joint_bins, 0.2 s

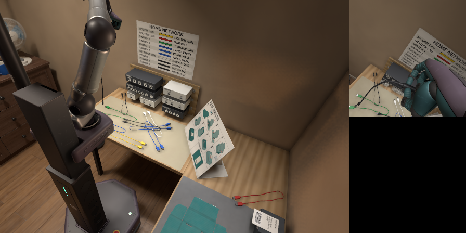R joints 74 24 119 92 139 -67 -134, 461 152 612, -1 14 -99, 100 5 0, 0, tips 17 36 106, 19 55 108, 6 45 63, -10 42 56, -22 42 51. Torso joints 782. Base. Camera -411 -650 997, 71 29 -64, 45 -89 9

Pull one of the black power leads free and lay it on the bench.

128 128 128 128 128 128 128 0 128 128 128 128 128 128 128 128 128 128 128 128 128 128 128 128 128 128 128
